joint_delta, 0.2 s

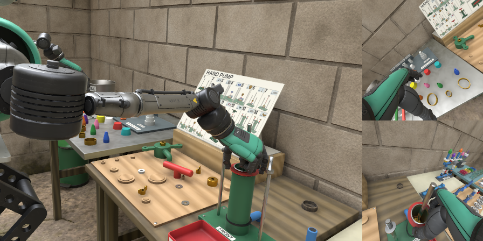R joints 47 87 -49 102 53 -51 87, 541 -488 185, 32 24 -92, 62 -78 2, 45, tips 14 5 124, 15 86 125, 7 43 68, -10 41 60, -22 40 55. L joints -10 55 34 138 59 -90 23, 384 348 242, 0 0 -100, -100 0 0, 96, tips 15 12 123, 21 -106 124, 4 -106 125, -12 -107 122, -28 -104 102. Torso joints 263. Camera -24 -956 501, 58 77 -27, 81 -59 6

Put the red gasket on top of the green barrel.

R495500497500494505506485t500505500i500494500m500500500r500500501l500500500
